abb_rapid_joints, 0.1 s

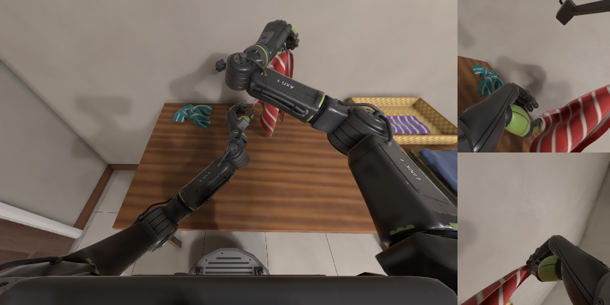R joints 80 14 -72 83 -24 -104 57, 657 -168 1155, 54 -70 -47, 53 -15 83, 0, tips 15 41 125, 22 51 126, 4 50 125, -12 46 122, -28 49 109. L joints 30 -2 -48 88 -50 -51 148, 609 -74 963, 75 -65 -8, -66 -75 -7, 22, tips 15 -29 124, 21 -65 125, 4 -66 125, -13 -66 122, -28 -67 109. Torso joints 392. Base. Head 0 52. Camera 99 -1 1354, 61 0 -79, 0 -100 0
T_ROB_R: MoveAbsJ [79.9,14.0,-72.4,82.6,-23.6,-104.2,56.9], vmax, fine, tool0;
T_ROB_R: g_MoveTo 0.0;
T_ROB_R: Set_thumb [14.9,41.2,124.8];
T_ROB_R: Set_index [22.3,51.2,125.9];
T_ROB_R: Set_middle [3.8,49.7,125.5];
T_ROB_R: Set_ring [-12.0,46.4,121.8];
T_ROB_R: Set_little [-27.9,48.6,109.4];
T_ROB_L: MoveAbsJ [29.7,-2.0,-47.7,87.9,-50.5,-50.9,148.1], vmax, fine, tool0;
T_ROB_L: g_MoveTo 21.6;
T_ROB_L: Set_thumb [15.3,-28.7,124.2];
T_ROB_L: Set_index [20.8,-65.1,125.3];
T_ROB_L: Set_middle [3.9,-65.6,125.2];
T_ROB_L: Set_ring [-12.7,-65.7,121.7];
T_ROB_L: Set_little [-27.6,-67.5,109.1];
Set_torso [391.7];
Set_base [0.0,0.0,0.0];
Set_head [0.0,51.9];

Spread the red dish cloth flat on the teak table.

T_ROB_R: Set_thumb [16.6,59.5,117.6];
T_ROB_R: Set_index [20.1,39.1,120.8];
T_ROB_R: Set_middle [4.0,44.2,122.6];
T_ROB_R: Set_little [-27.8,49.4,109.4];
T_ROB_L: g_MoveTo 22.1;
T_ROB_L: Set_thumb [15.3,-28.5,124.5];
T_ROB_L: Set_index [20.5,-65.3,125.3];
T_ROB_L: Set_middle [3.8,-65.2,125.1];
T_ROB_L: Set_ring [-12.7,-66.0,122.2];
T_ROB_L: Set_little [-28.1,-67.6,109.3];
Set_base [0.0,0.1,0.0];
Set_head [0.1,51.8];
